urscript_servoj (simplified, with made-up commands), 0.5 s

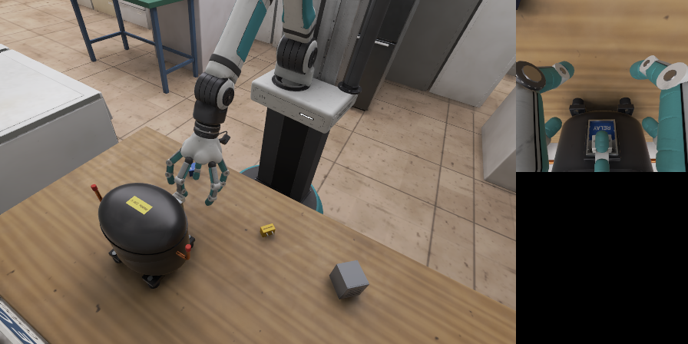R joints -5 20 117 1 22 -36, 608 49 94, 37 4 -93, 70 64 30, 94, tips 0 -63 147, 59 -19 147, 37 50 147, -23 32 145, -60 -19 147. Torso joints 608. Base. Camera 926 414 635, -61 -35 -71, -58 81 9
servoj([-0.0852, 0.3522, 2.0369, 0.0174, 0.3799, -0.6332])
rq_move(104)
set_thumb([0.000, -0.063, 0.147])
set_index([0.059, -0.019, 0.147])
set_middle([0.037, 0.050, 0.147])
set_ring([-0.023, 0.032, 0.145])
set_little([-0.060, -0.019, 0.147])
set_torso([0.608])
set_base([0.000, 0.000, 0.0000])

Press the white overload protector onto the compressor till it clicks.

servoj([-0.0826, 0.2902, 2.1129, 0.0143, 0.3897, -0.6701])
rq_move(37)
set_index([0.059, -0.019, 0.146])
set_ring([-0.061, 0.086, 0.134])
set_base([0.001, 0.000, -0.0001])
